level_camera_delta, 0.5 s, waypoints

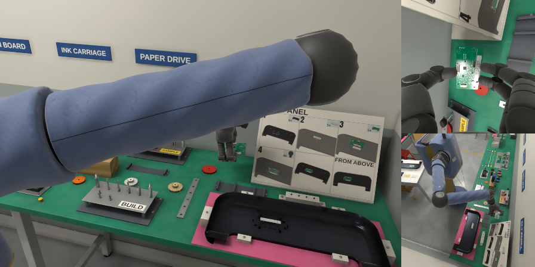R 133 570 1004, 31 86 41, -18 47 -86, 43, tips 0 -33 159, 15 32 160, -15 32 160. Base. Camera 680, 1 45 89, 100 -2 0

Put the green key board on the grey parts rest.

R545496316493502490485t500506498i500495498m500495498 B500500500
